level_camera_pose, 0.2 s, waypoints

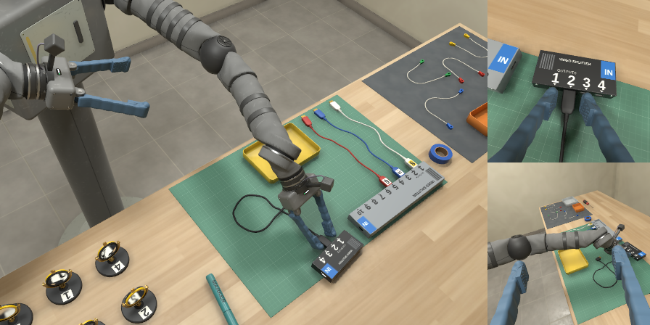R -204 606 674, 85 37 37, 39 2 -92, 124. L 218 989 559, 47 75 -46, -70 0 -71, 34. Camera 1013, 2 78 63, 100 -2 0
R449651418585537537539502408124 L555747390547575454430500429034

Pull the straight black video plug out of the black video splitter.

L555747390547575454430500428000
